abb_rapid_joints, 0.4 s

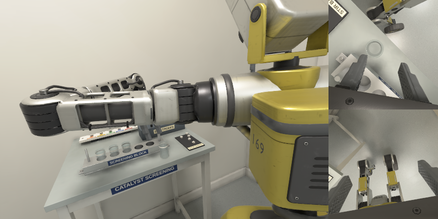R joints 136 33 -105 97 -51 97 -119, 383 -126 279, 0 0 -100, 0 -100 0, 110. L joints 80 116 -70 137 -61 95 -92, 184 348 106, -15 -29 -95, -90 44 0, 53. Torso joints 350. Base. Camera -318 195 346, 94 19 -27, 17 -98 -11
T_ROB_R: MoveAbsJ [136.4,32.9,-105.0,96.8,-50.8,97.3,-118.6], vmax, fine, tool0;
T_ROB_R: g_MoveTo 110.0;
T_ROB_L: MoveAbsJ [79.9,115.5,-70.5,136.6,-60.5,95.2,-92.4], vmax, fine, tool0;
T_ROB_L: g_MoveTo 52.7;
Set_torso [350.2];
Set_base [0.0,0.0,0.0];

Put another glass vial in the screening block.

T_ROB_L: MoveAbsJ [77.3,110.2,-73.2,138.6,-61.6,89.7,-89.2], vmax, fine, tool0;
